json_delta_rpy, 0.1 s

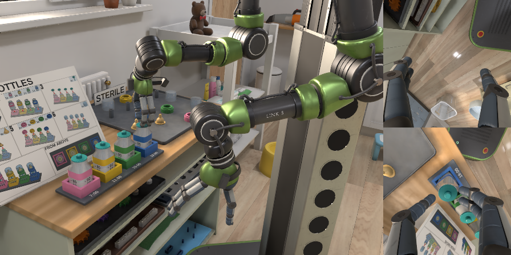R 377 -178 128, 0 0 -100, -31 95 0, 44, tips 0 -31 146, 12 30 147, -12 30 147. L 258 219 48, 30 0 -95, -95 0 -30, 126, tips 0 75 145, 12 -74 147, -12 -74 147. Base. Camera 429 911 592, -18 -89 -41, -98 17 5

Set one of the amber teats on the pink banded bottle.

{"right": {"position": {"x": 3.2, "y": -2.8, "z": 5.4}, "rotation": {"roll": 1.8, "pitch": 0.8, "yaw": 0.5}, "thumb": {"thumb_x": 0.0, "thumb_y": 3.2, "thumb_z": 0.0}, "index": {"index_x": 0.0, "index_y": -3.2, "index_z": 0.0}, "middle": {"middle_x": 0.0, "middle_y": -2.7, "middle_z": 0.0}}}
